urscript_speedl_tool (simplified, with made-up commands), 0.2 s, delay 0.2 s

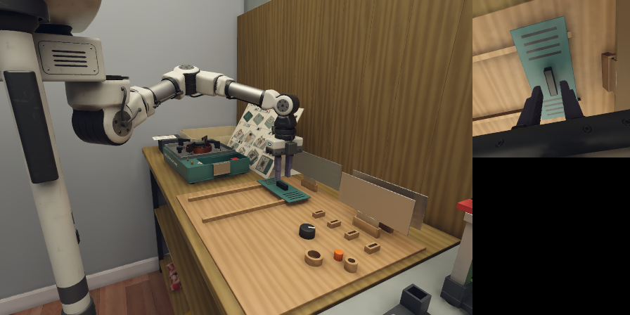R 154 294 786, 0 100 -1, 90 0 43, 28. Base. Camera 1217, 0 29 96, 100 -1 0

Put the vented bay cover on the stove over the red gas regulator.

speedl(in_tool([-0.006, -0.001, 0.052, 0.00, 0.00, 0.00]), a=5)
rq_move(191)
set_base([0.000, 0.000, 0.00])
